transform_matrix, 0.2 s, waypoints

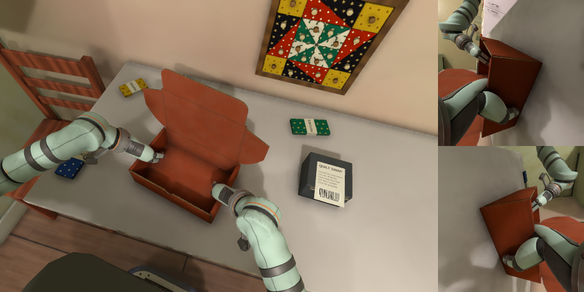R 451 -120 22, 53 -4 -85, 10 99 2, 5, tips 10 32 103, 17 49 103, 4 50 105. L 473 123 22, 54 3 -84, 4 100 5, 4, tips 10 -34 103, 18 -50 104, 4 -50 105. Base. Camera 189 -165 659, 52 16 -84, 39 -92 6
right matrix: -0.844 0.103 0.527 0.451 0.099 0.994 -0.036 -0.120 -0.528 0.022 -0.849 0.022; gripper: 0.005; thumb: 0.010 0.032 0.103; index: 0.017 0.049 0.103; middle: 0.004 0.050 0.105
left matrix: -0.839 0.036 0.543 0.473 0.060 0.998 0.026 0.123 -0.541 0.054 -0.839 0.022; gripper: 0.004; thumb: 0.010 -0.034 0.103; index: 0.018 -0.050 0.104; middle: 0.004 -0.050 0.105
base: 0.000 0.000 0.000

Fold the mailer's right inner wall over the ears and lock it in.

right matrix: -0.834 0.097 0.543 0.453 0.091 0.995 -0.039 -0.121 -0.544 0.017 -0.839 0.009; gripper: 0.000; thumb: 0.013 0.040 0.100; index: 0.017 0.046 0.102; middle: 0.004 0.045 0.103
left matrix: -0.838 0.036 0.544 0.474 0.061 0.998 0.027 0.123 -0.542 0.055 -0.839 0.022; gripper: 0.000; thumb: 0.014 -0.055 0.092; index: 0.018 -0.039 0.100; middle: 0.004 -0.040 0.100
